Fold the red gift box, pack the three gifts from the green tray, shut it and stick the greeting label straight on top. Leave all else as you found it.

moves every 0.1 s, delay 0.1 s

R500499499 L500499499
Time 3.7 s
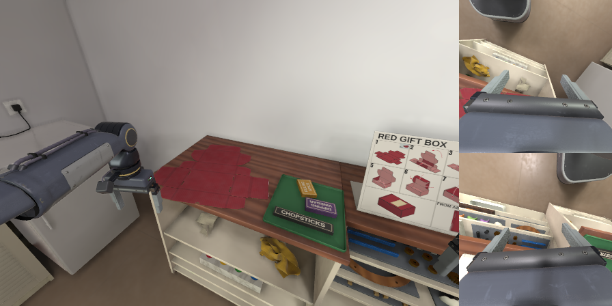C530 R625601304500600500401500511110e577539242 L430599349500600500401500511110e422539271 E506529

R500497499 L500497499
R500492499e500492500 L500492499e500492500
R499484499e500484500 L499484499e500484500
R499478499e500479499 L499478499e500479500
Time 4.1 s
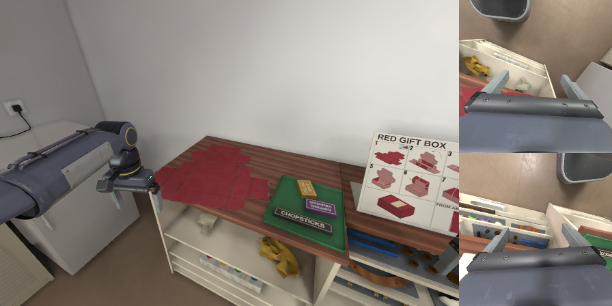C530 R625601304500600500401500511110e577539242 L430599349500600500401500512110e422539271 E506529

R499473499e500479500 L500473499e500479500
R500473499e500479500 L500474499e500479500
R500478499e500479500 L499478499e500479500
R500479499e500478500 L499479499e500478500
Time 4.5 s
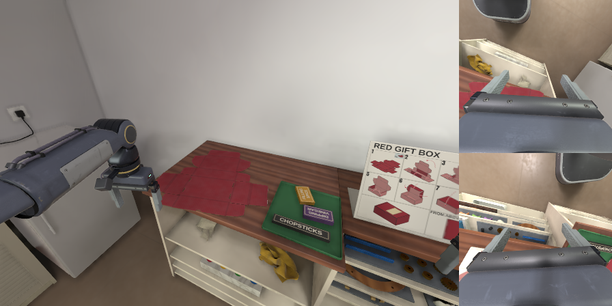C530 R625599304500600500401500511110e577539242 L430597349500600500401500511110e422539271 E506529

R500478499e500478500 L500478499e500478500
R500479499e500479500 L500479499e500479500
R500478499e500479500 L500478499e500479500
R499480499e500479500 L500480499e500479500
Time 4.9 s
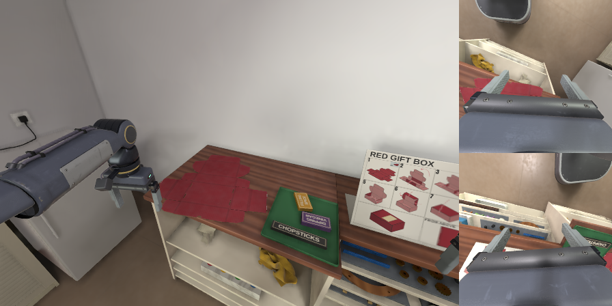C530 R625599304500600500401500511110e577539242 L430597349500600500401500511110e422539271 E506529

R499481499e500479500 L500481499e500479500
R500485499e500479500 L499486499e500480500
R500492499e500487500 L499492499e500487500
hold
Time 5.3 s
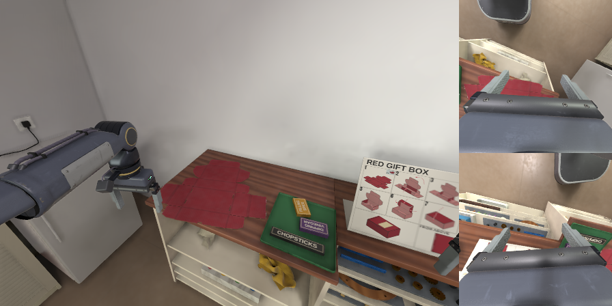C530 R625601304500600500401500511110e577540242 L430599349500600500401500511110e422540272 E506529

hold
hold
hold
R479501504500500500460
R459505510500500500460
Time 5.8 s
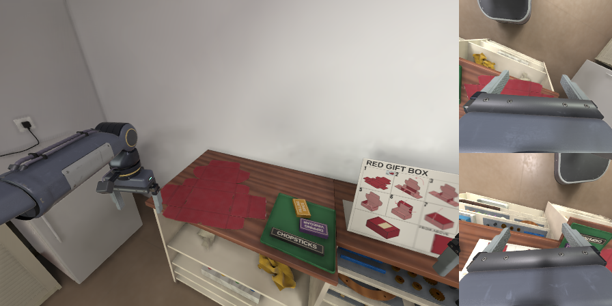C530 R625601304500600500401500511110e577539242 L430599349500600500401500511110e422539272 E506529

R448507513500500500460
R449507513
R450507513501500500460
R449507513501500500460
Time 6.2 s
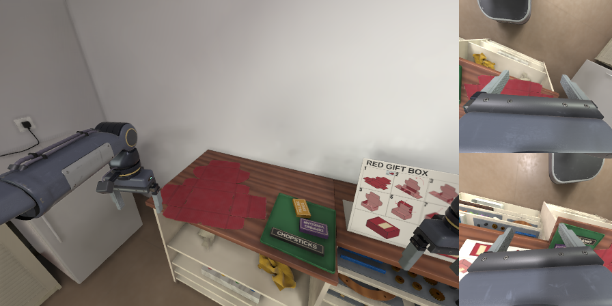C530 R603605310500600499401500512082e575539237 L430599349500600500401500511110e422539272 E506529

R449507513500500501460
R450507513500500501460
R451507513501500501460
R450507512501500500469
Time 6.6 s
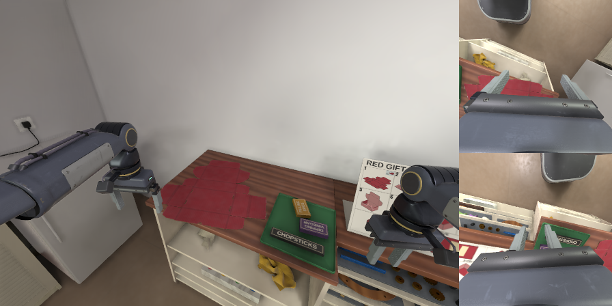C530 R585608316500600500401500512031e576539238 L430599349500600500401500511110e422539272 E506529

R450507513
R454506512500500501500
R471504507
R490501501
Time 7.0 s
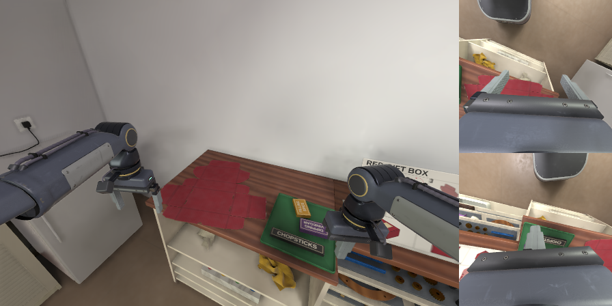C530 R562611322500600500401500512000e578539246 L430599349500600500401500511110e422539271 E506529

hold
R501499499
hold
hold
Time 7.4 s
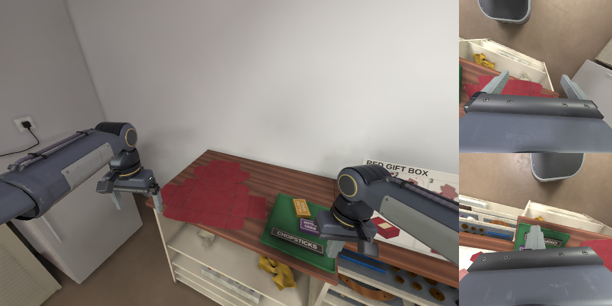C530 R561611322500600500401500512000e578539246 L430599349500600500401500511110e422539271 E506529

hold
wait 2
B502502500
R500499499 B507507499
B515515497
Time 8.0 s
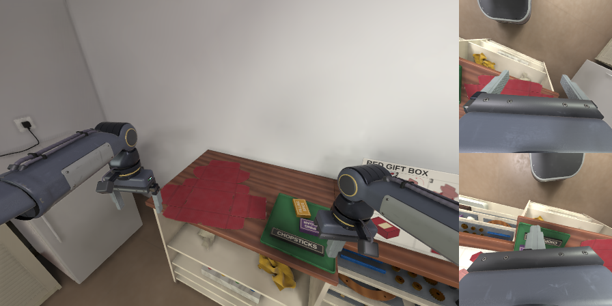C530 R561611322500600500401500512000e578539247 L430599349500600500401500511110e422539272 E506529

B523523495
B530529494
B536535493
B542540492
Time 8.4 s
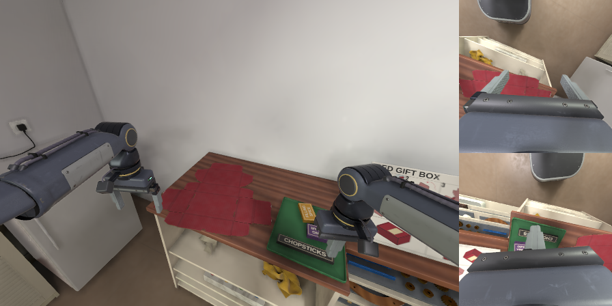C530 R561611322500600500401500512000e578539247 L430599349500600500401500511110e422539272 E506529

B546544491
B547545491
B548547491
B549548491
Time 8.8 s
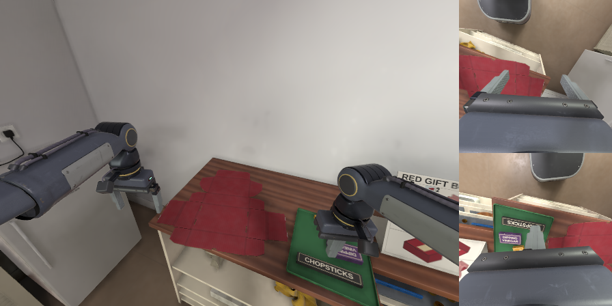C530 R561611322500600500401500512000e576539249 L430599349500600500401500511110e420539275 E506529

B548546491
B544543492
B539538493
B533532494
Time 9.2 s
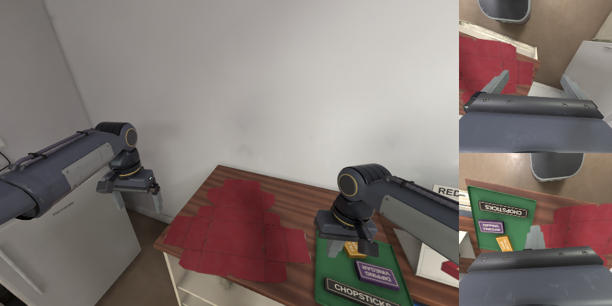C530 R562611322500600500401500512000e578539246 L430599349500600500401500511110e422539271 E506529

B527526494
B519518496
B511511498
hold
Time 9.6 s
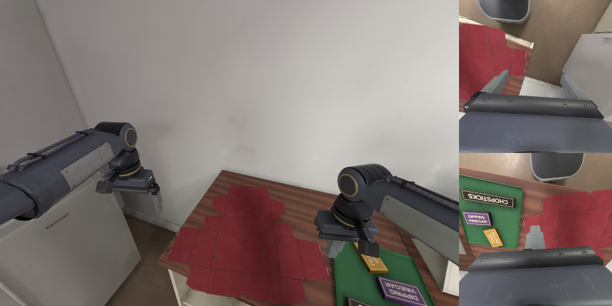C530 R562611321500600500401500512000e578539246 L430599349500600500401500511110e422539271 E506529

hold
hold
hold
hold
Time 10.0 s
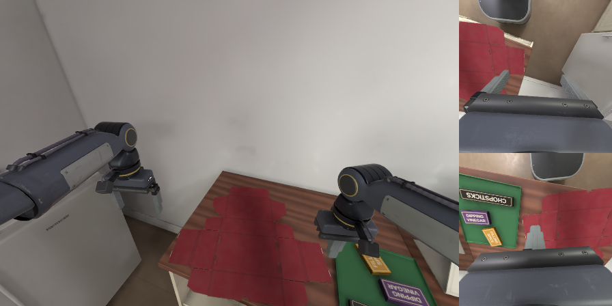C530 R561611322500600500401500512000e578539246 L430599349500600500401500512110e422539272 E506529

hold
hold
E500501
E496514
E490541
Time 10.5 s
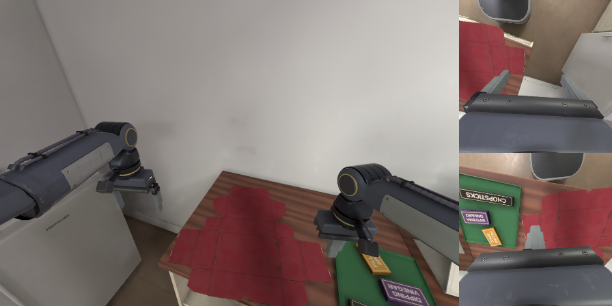C530 R561611322500600500401500511000e578539247 L430599349500600500401500511110e422539271 E506530

E482571
E478589
E478586
E485561
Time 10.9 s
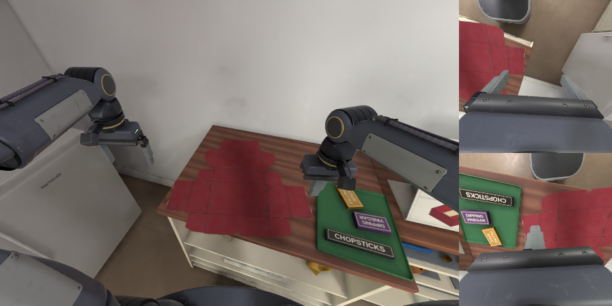C549 R553605331500600500400500503000e576533257 L420593347500600500400500503110e419533269 E502548

hold
hold
hold
hold
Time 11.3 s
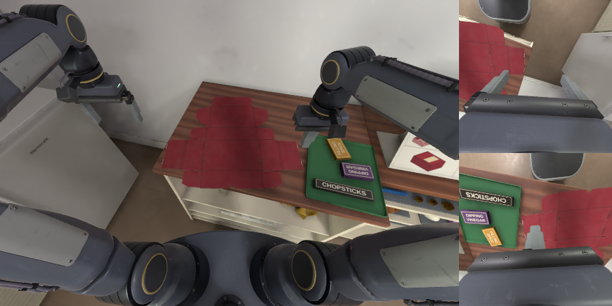C555 R551603335500600500400500500000e576531262 L417591347500600500400500500110e418531269 E500555

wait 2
R501509515 L510513511500500500460
R502519532 L520527524500500500460
R502525542 L526535531500500500460
R502523540 L525533529
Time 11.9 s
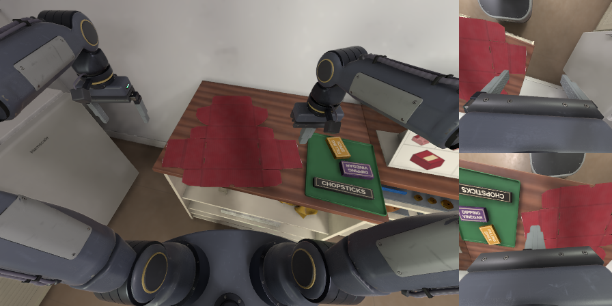C555 R551607342500600500400500500000e576532269 L421596352500600500400500500110e419532275 E500555

R502522537 L524532527501501500460
R502522538 L525532528501501500460
R501523539 L524532529500500500460
R501523540 L524533529500500500460
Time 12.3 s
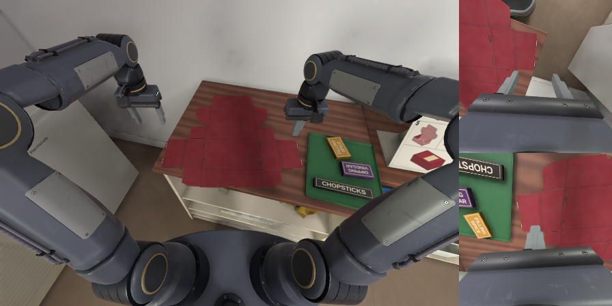C555 R552618360500600500400500500000e575538291 L433613366500600500400500501056e423537293 E500555

R501524539 L524534529501500499460
R500524536 L524533527501500499466
R497528531501501500500 L523535525
R494531525 L520536521
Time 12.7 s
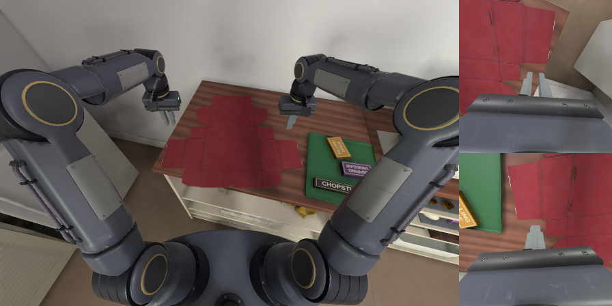C555 R552627375500600500400500500000e574545303 L441625377500600500400500500005e427542304 E500555

R492529516 L514533515
R492522509 L509526509
R495512504 L505515504
R498504501
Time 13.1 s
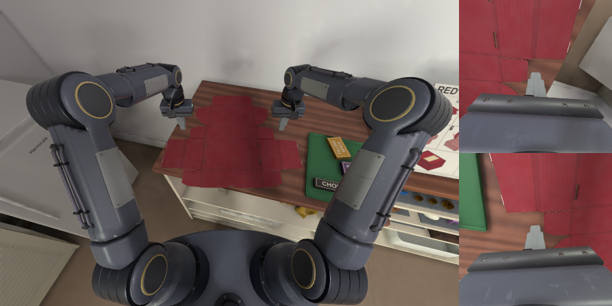C555 R549640383500600500400500501000e571553313 L448640384500600500400500501000e432550315 E500555

hold
hold
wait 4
L500498498
hold
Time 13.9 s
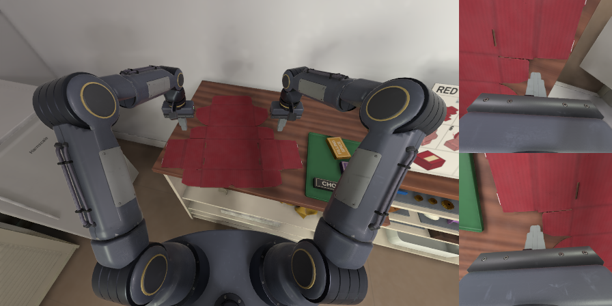C555 R549641383500600500400500501000e571553313 L449641384500600500400500501000e431550315 E500555

hold
hold
hold
L500500499e493504502
Le486507503
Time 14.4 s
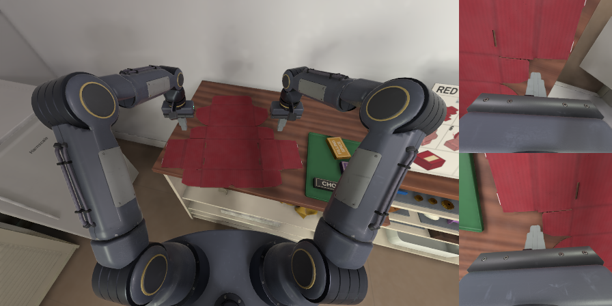C555 R549641383500600500400500501000e571553313 L449640384500600500400500501000e430550314 E500555

Le482509504
Le483509504
Le483510504
Le483511504
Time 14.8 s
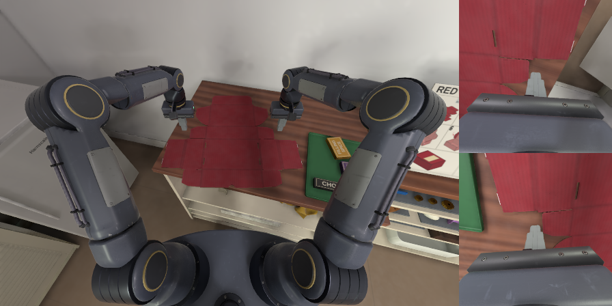C555 R549641383500600500400500501000e571553313 L449641384500600500400500501000e423554315 E500555

hold
hold
hold
R499509499 L500510500
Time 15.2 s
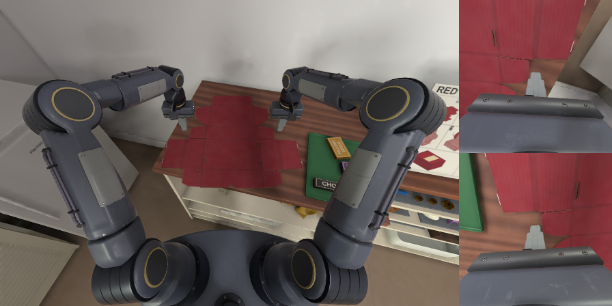C555 R549641383500600500400500501000e571553313 L449640384500600500400500501000e420555316 E500555

R498519499499500499500 L500520500500501501500
R498521500 L500522500
R498515500 L501515500
R497508499 L503508499e498506504
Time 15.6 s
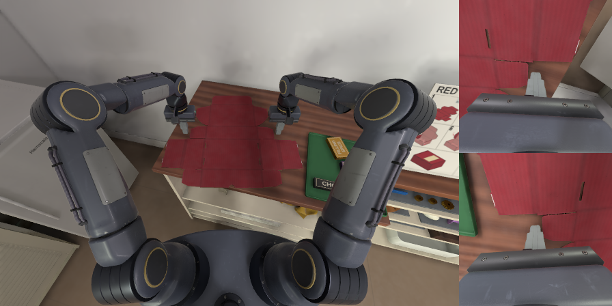C555 R548647383501600499400501501000e570555316 L449647384499600500400499502000e421557318 E500555

R496502499 L504502499
R493501499 L505501499
R492500499 L505501499500500499500
R493495499500499501500
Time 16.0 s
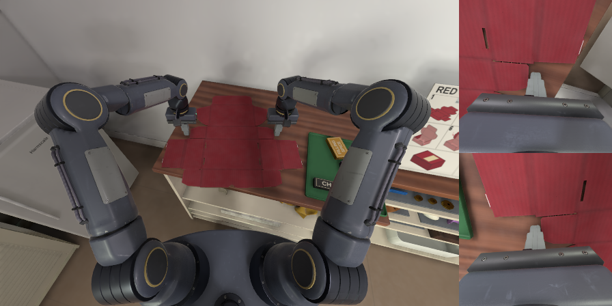C555 R547649384501600500400501502000e569556317 L449649385499600500400499501000e421559319 E500555

R495489499
R497483499
R494481499e500497497
R491481499
